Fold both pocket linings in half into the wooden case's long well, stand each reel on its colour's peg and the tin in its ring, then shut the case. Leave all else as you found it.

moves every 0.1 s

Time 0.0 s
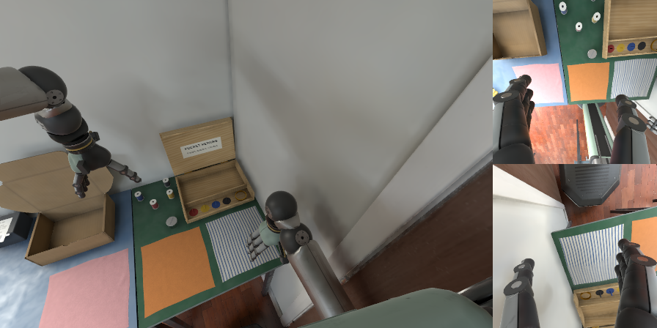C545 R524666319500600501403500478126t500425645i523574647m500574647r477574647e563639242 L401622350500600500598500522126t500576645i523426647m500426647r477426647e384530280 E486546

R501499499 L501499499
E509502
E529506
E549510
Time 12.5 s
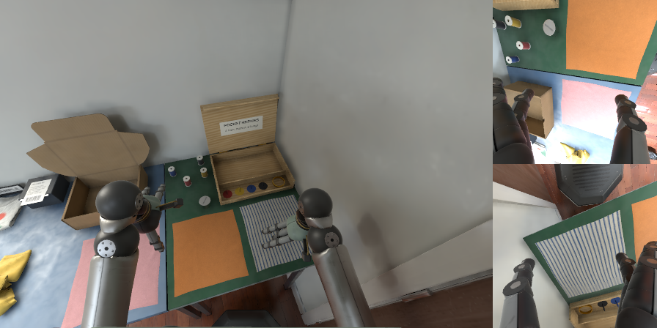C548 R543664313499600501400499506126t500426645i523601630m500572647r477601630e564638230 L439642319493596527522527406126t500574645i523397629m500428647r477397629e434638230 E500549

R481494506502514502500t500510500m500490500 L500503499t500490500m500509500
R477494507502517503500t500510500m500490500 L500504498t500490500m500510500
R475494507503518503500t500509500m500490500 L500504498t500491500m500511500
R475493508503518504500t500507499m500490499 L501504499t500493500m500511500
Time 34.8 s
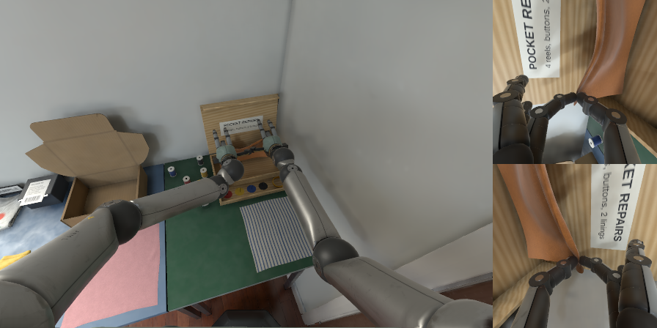C548 R526658426483543589489410541000t500496645i523587642m500513645r477578645e553622283 L479659412477543587511590459000t500510644i523422645m500496644r477422645e430607301 E500549

R496521510497499500500 L496522509497500499500
R498521499493499498500 L499522499493500498500t500490496m500511495
R501520491489499497500 L501522490490500497500
R503518486486500496500 L503520485486500496500e500506494
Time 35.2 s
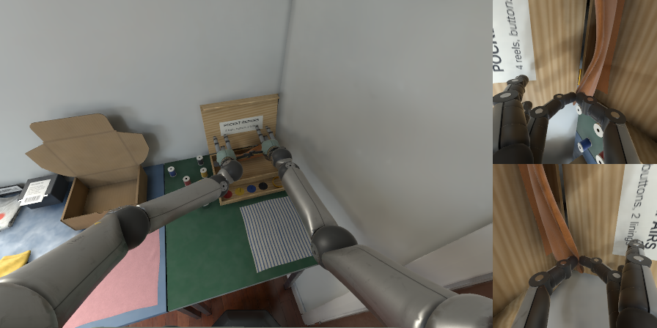C548 R526668426484554583486416552000t500496645i523587642m500513645r477578645e552618289 L479670411478554581514584448000t500509644i523422645m500495645r477422645e435610299 E500549

R505517483484500496500 L504517484484501495500
R505516482483500496500 L504516483483500495500
R505515482483500495500 L504516482483500495500
R505514482483500495500 L505514482483500496500m500512494
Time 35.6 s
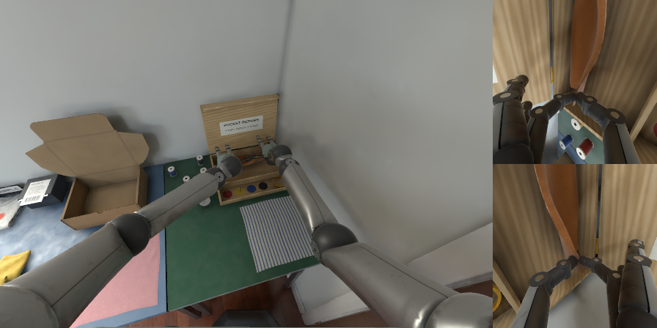C548 R528676418488574567481433571000t500496645i523587642m500513645r477578645e552617290 L481678403483574565519567428000t500509644i523422645m500495645r477422645e435614296 E500549

R505513483484500495500 L504512483484500496500
R504511484485500496500 L504511485485500496500
R504510484486500496500 L503511485486500496500
R503506488490500497500 L503507488490500497500
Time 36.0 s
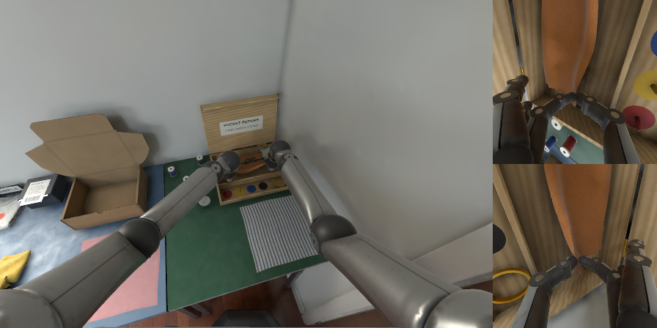C548 R530682411492587549478450584000t500496645i523587642m500513645r477578645e552614294 L482683397488587548522549416000t500509644i523422645m500495645r477422645e441616294 E500549

R502504492493500498500 L502504492494500498500t500491496
R501501495 L501501496497500499500
hold
L500498499
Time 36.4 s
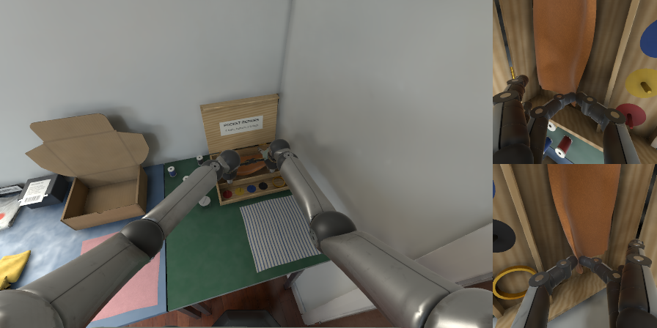C548 R530683410493589546477454586000t500496645i523587642m500513645r477578645e551612295 L483684395489589544523545414000t500509644i523422645m500495645r477422645e442617293 E500549

L500498499500500500500
hold
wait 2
R500498498 L499498500
hold
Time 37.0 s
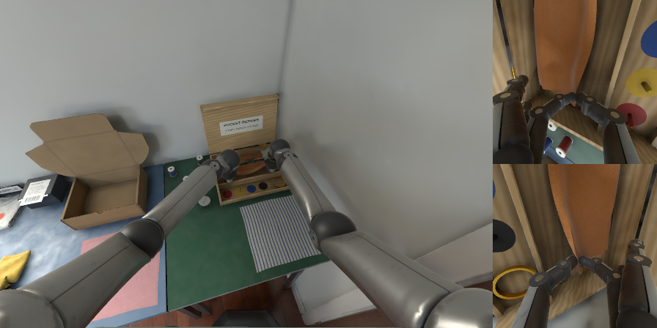C548 R530683410493589546477454586000t500496645i523587642m500513645r477578645e551612295 L483684396489589544523545414000t500509644i523422645m500495645r477422645e442616293 E500549

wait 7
R500498499t500507496i500504497m500489496r500502499 L500498498t500494497i500498499m500509496r500498499
R500497499t500490501i500508494m500504500r500511494 L500497498t500509501i500489494m500492501r500489494
R500495498t500470502i500513490m500522502r500516491 L499496498t500528502i500483490m500471503r500481489
R500494498t500465501m500530501r500521486 L499494498t500531501i500482489m500462502r500484490
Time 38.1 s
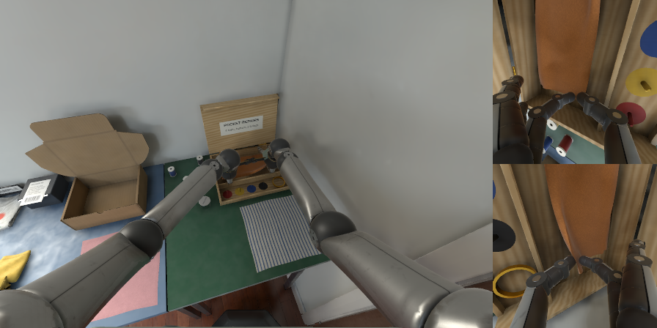C548 R530682410493589546477454586012t500488646i523590639m500518646r477587641e551613295 L482683395489589544523545414011t500516645i523414641m500488646r477413641e442617293 E500549

R500492498t500471500r500514490 L500493498t500529500i500485489r500487491
R500491497t500479498i500506495r500510492 L500493497t500521498i500490492r500492493
R501488495499500500500t500485498i500504497 L501489494499500501500t500518498r500493494
R502483494t500486498m500502500 L502484491t500517499
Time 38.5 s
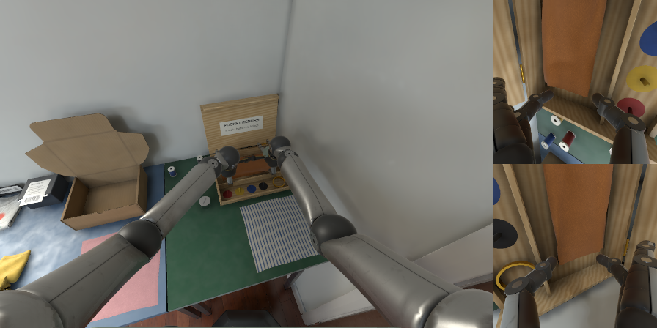C548 R530678409493589545477455586063t500461645i523596635m500542646r477602630e552614294 L482679395488589544523545414063t500538645i523399630m500458647r477400631e442617293 E500549

R505478488498500499500t500488498i500504497 L503479486498500501500t500515499r500498498
R507477481497500499500t500491499i500504496 L505478479497500500500t500512499
R510480471496500499500t500499500i500504496 L508481469496499500500t500501500
R514487461495500499500t500504501 L509487459494499500500t500495501
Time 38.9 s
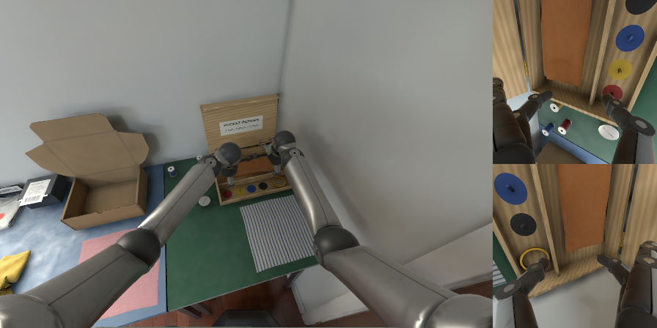C548 R533670401494591542477458588075t500450644i523598633m500543646r477602629e554620287 L484671386488591540523542412077t500552644i523398629m500457647r477398629e441621288 E500549

R517491454494500498500 L511491453494499500500t500493501
R519493452494500498500 L512494451494500500500
R520497452493500498500 L515498450492500499500
R521501453492500498500 L518501452491500498500
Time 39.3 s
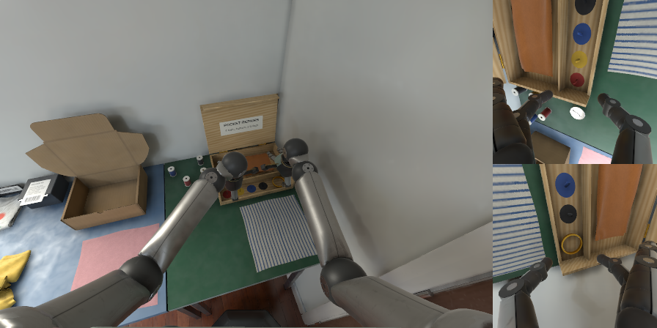C548 R541667381497594534476467591070t500455645i523598633m500543646r477602629e557629273 L489668365489594531524533409071t500546645i523398629m500457647r477398629e444629276 E500549

R522506454491500498500 L522506454491500498500
R523510454490501497500 L525510454491500497500
R523512454490501497500 L526512455491500497500
R522512455490500497500 L524512457491500497500
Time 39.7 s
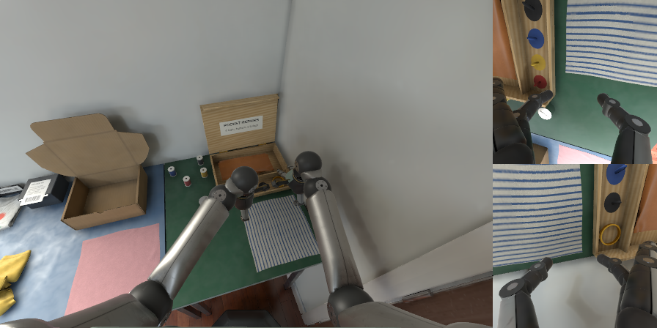C548 R550671361500598521475480595070t500455645i523598633m500543646r477602629e559634260 L499672345493598518525520405071t500545645i523398629m500457647r477398629e450633264 E500549

R520513460491500497500 L522512462491500497500e520504479
R517515466492501498500 L519515467492501497500e518502481
R511519477493501498500 L514519478493501497500
R505522486494500498500 L509522487494500498500
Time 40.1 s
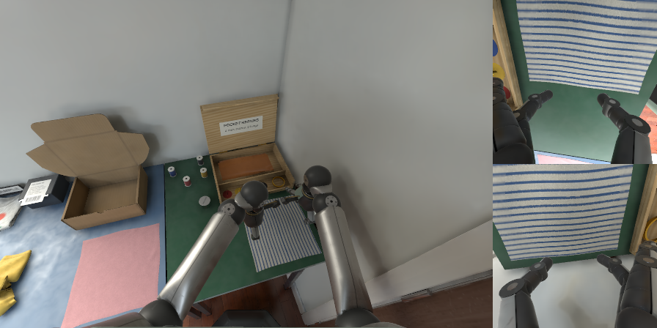C548 R557678347503600509476492597070t500455645i523598633m500543646r477602629e561637252 L507679332497600507524507403071t500545645i523398629m500457647r477398629e457635256 E500549

R502523492495500498500 L505523493496500498500
R501521494496500499500 L504521496497500498500
R500516496497500499500 L502516496497500499500
R500510497498500500500 L502509497498500499500
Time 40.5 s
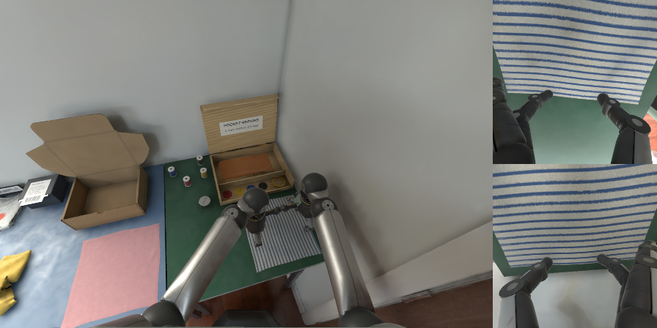C548 R558688344505600503475499597070t500455645i523598633m500543646r477602629e563637251 L510689329499600501524501403071t500545645i523398629m500457647r477398629e458635256 E500549

R500503498499500500500 L500504498
hold
R499499499
hold
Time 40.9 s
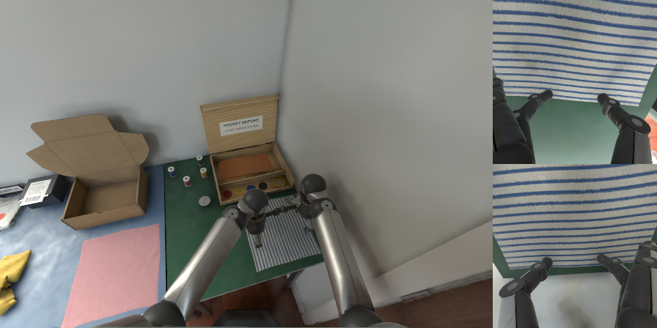C548 R558689343505600502475500597070t500455645i523598633m500543646r477602629e563637252 L510690329500600500524500403071t500545645i523398629m500457647r477398629e458635255 E500549

hold
hold
R499499500
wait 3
R499501500 L499501502
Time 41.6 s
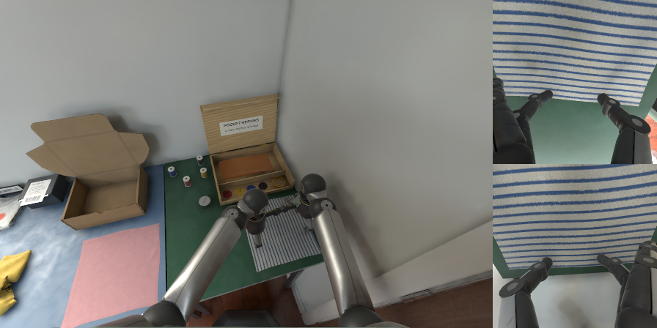C548 R558689344505600502475500597070t500455645i523598633m500543646r477602629e562637252 L510690329500600500524500403071t500545645i523398629m500457647r477398629e458635255 E500549

R499504502500502500500 L498504505500502500500
R499505502500503500500 L498506506
R499504501 L499504503
R499503499 L499503500500501500500
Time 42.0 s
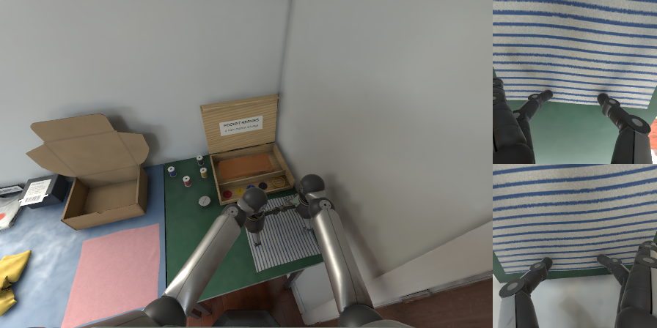C548 R558691344505600501478500598070t500455645i523598633m500543646r477602629e563636253 L509692331500600500523500403071t500545645i523398629m500457647r477398629e458634257 E500549

R500502499 L499503499
R500503498 L500503498
R500503499
R500503499
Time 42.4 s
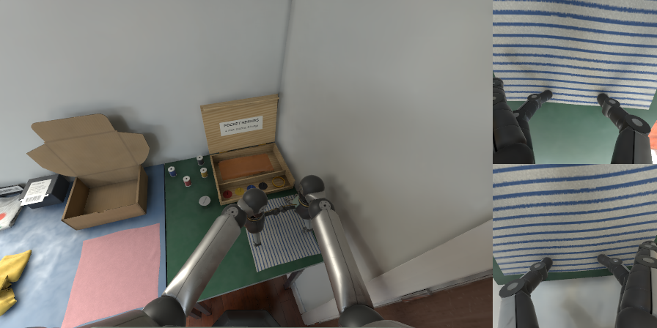C548 R558692345505600502478499597070t500455645i523598633m500543646r477602629e563636253 L510693332500600500522500402071t500545645i523398629m500457646r477398629e458634258 E500549

Rm500500501
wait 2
Rt500504500m500496500 Lt500497500m500504500
R500503498500500500500t500505500m500495500 Lt500495500m500505500
hold
Rt500505500 Lm500505500
Rt500505500 Lt500495500
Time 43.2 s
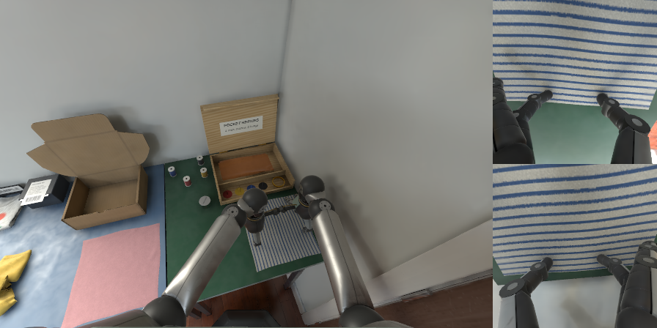C548 R558692345505600502478499597069t500456645i523598633m500543646r477602629e563636253 L509693332500600500522500402070t500544645i523398629m500457646r477398629e458634258 E500549

hold
Rm500499500 L499503499m500501500
R500502499 Lt500495500
Lt500496500m500505500r500500501
Rt500505500m500499500 Lt500492500i500504504m500512500r500504503
R500503500 L499502499t500488499i500506505m500519498r500506505
Rm500499501 Lt500487499i500506505m500519498r500509507
